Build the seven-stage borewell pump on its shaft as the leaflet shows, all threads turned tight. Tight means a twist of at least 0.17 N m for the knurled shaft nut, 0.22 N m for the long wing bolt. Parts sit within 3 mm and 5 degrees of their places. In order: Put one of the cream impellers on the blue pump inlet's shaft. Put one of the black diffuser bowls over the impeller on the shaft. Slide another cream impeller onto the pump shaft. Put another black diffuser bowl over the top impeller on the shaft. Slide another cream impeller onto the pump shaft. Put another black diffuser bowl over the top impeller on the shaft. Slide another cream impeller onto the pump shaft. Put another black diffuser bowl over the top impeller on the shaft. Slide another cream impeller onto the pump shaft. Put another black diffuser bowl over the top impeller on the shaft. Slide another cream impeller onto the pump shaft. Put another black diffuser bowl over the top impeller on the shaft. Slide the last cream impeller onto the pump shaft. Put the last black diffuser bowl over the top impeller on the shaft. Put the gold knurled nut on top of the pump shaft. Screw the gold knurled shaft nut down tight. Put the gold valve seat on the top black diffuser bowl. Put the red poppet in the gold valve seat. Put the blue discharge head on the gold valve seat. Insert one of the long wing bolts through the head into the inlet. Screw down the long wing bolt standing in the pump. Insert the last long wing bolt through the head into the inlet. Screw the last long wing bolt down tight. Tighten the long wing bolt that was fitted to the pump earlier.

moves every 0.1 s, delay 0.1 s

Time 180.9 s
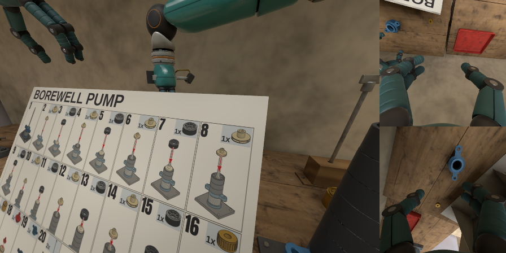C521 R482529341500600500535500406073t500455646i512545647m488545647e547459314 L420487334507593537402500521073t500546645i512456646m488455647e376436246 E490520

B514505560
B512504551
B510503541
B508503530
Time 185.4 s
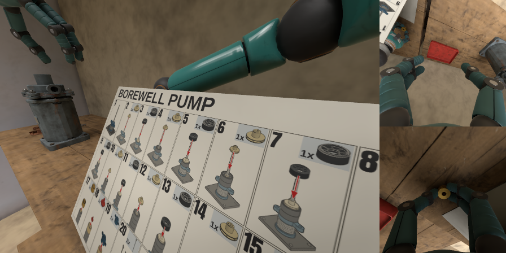C521 R483566339500600500534500406015t500484645i512515646m488516647e547481310 L420487334507593537402500521073t500546645i512456646m488455647e378436248 E490520

R500473499e505480504
R503459496500496500500
R506451491500492500500
R507447489500490500500
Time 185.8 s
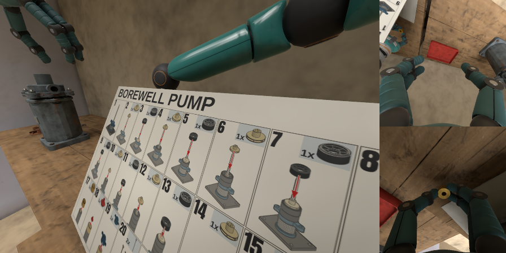C521 R484553337500600500537501407015t500484645i512515646m488516647e552470312 L420487334507593537402500521073t500546645i512456646m488455647e378435248 E490520

R508448487500490500500e517467501
R509448486500490500500e517466499
R510448486499490499500
R510449485499490499500
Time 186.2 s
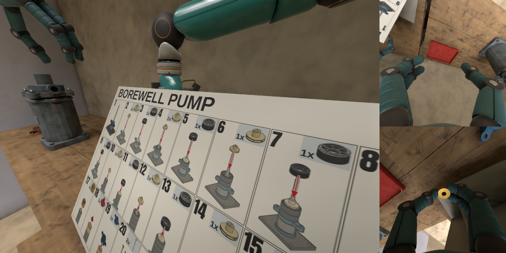C521 R488529331499600501551501414015t500484645i512515646m488517647e560456312 L420487334507593537402500521073t500546645i512456646m488455647e378436248 E490520

R509450484500490500500
R508450482500490500500e511472494
R506450479499490500500e510473493
R501453473499490500500e504475493
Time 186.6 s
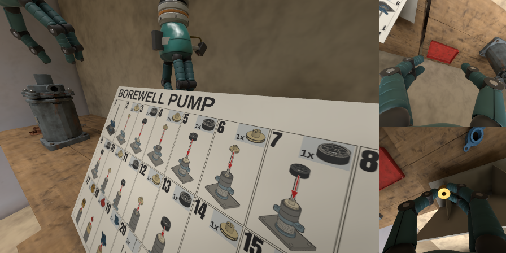C521 R491507324500600501564501423015t500484645i512515646m488517647e566444309 L420487334507593537402500521073t500546645i512456646m488455647e378436249 E490520

R496460467500490500500e498478494
R487474462500490500500e489483495
R480489458499490499500e481490498
R475503458499490499500e474496500
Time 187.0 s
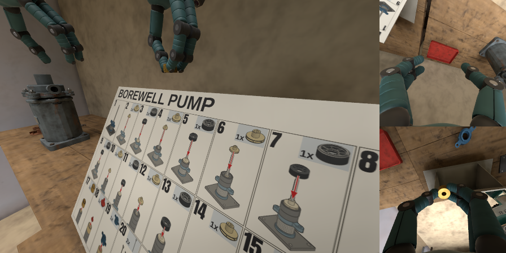C521 R489493311499600501573501432015t500484645i512515646m488517647e565437307 L420487334507593537402500521073t500546645i512456646m488455647e378436249 E490520

R473514461500491500500e471502501
R472519462500491500500e468505501
R472521463499491500500e466506499
R478520472500493501500e474507499
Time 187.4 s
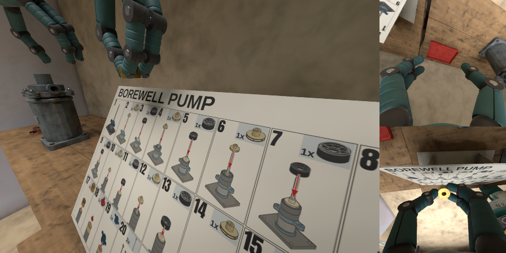C521 R478497293500600500583500444015t500484645i512515646m488517647e552437307 L420487334507593537402499521073t500546645i512456646m488455647e378436249 E490520

R486520482500495501500
R494513492
hold
hold
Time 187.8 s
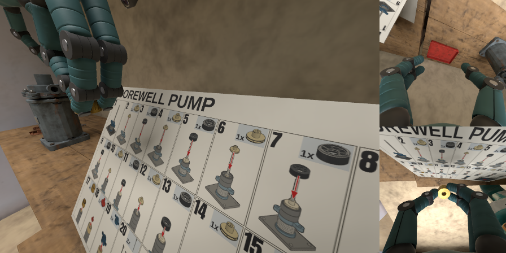C521 R471505284500600500587500450015t500484645i512515646m488517647e543441307 L420487334507593537402500521073t500546645i512456646m488455647e378436248 E490520

hold
R500499500 L500499500
R500492500e499509502 L500491499501500500500e497507501
R501482500501500500500e499514502 L500480499e496508502
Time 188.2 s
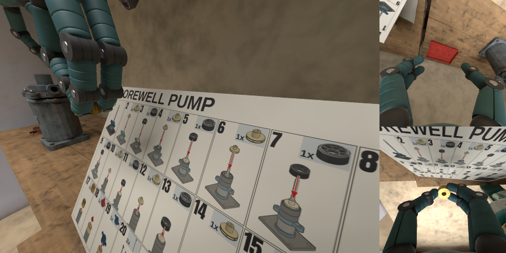C521 R471504284500600500587500450015t500484645i512515646m488517647e543443308 L420486334507592537402499521073t500546645i512456646m488455647e377437249 E490520

R501475500502500500500e499509498 L500472499501500500500e498505502
R500472500e499501494 L500469499501500500500e501500502
R500477500e500497491 L500476499501500500500e504498501
R501482500e501495489 L500483500e506497501
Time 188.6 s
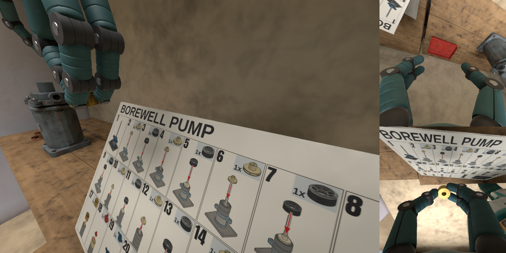C521 R472504283499600502587502451015t500484645i512515646m488517647e543455304 L420484332507592539402499521073t500546645i512456646m488455647e378449248 E490520

R500486501e502496487 L500488501499500500500e508499501
R500495501499500500500e502502486 L500499502498500500500e510505502
R500503501498500500500e501509492 L500508503498500500500e507512504
R500505500 Le503511504
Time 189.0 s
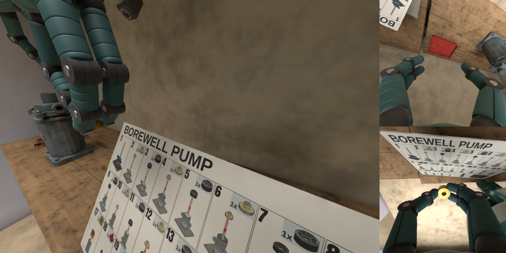C521 R472511282499600501587501451015t500484645i512515646m488517647e544466298 L420492332507592538402499521073t500546645i512456646m488455647e381461248 E490520

L500506500499500500500
R500496501501500500500 L500494500
hold
B499499498
